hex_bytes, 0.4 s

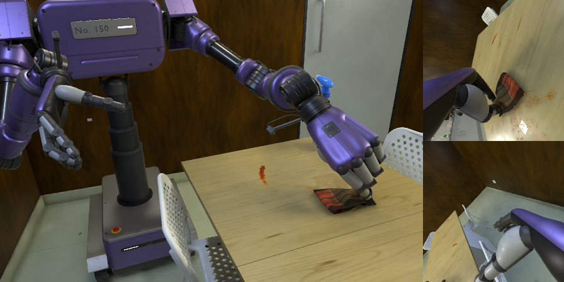R -336 295 811, 87 39 -30, -45 37 -82, 168, tips 26 -19 216, 37 182 218, 7 183 219, -22 184 213, -49 181 180. L 395 493 743, 57 82 1, -5 2 100, 0, tips 26 -68 216, 28 -98 218, 11 -79 109, -18 -75 98, -39 -73 89. Camera 1272, -2 40 92, 100 6 0

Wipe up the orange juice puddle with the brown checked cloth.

8008008008008008000008008008008008008008008008008008008008008008007467F7884800800800FFF800800800800800800800800800800800800800800800
